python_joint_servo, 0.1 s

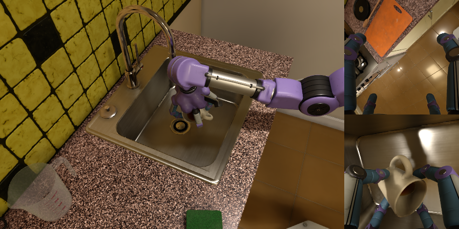R joints 42 5 62 44 -140 28, 677 -367 865, -11 -22 -97, 93 31 -17, 78, tips 0 -49 178, 48 0 177, 0 48 177, -49 0 178. L joints 28 96 129 -117 107 -106, 467 405 1260, 42 -1 -91, -32 -94 -14, 195, tips 0 110 179, 110 0 179, 0 -110 179, -110 0 179. Camera 639 295 1674, 12 -62 -78, -99 -12 -6
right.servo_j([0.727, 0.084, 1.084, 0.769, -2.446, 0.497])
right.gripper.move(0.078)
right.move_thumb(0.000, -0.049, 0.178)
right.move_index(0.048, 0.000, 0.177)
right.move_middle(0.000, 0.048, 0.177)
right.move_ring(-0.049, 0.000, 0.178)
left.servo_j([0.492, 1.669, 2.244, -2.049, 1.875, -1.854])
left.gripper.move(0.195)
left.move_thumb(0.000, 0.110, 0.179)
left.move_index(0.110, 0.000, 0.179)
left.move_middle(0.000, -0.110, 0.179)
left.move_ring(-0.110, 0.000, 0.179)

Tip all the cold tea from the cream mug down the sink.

right.servo_j([0.772, 0.061, 0.988, 0.606, -2.414, 0.426])
right.gripper.move(0.063)
right.move_thumb(0.000, -0.019, 0.164)
right.move_index(0.007, 0.000, 0.158)
right.move_middle(0.003, 0.008, 0.158)
right.move_ring(-0.006, -0.002, 0.156)
left.servo_j([0.498, 1.655, 2.244, -2.064, 1.893, -1.861])
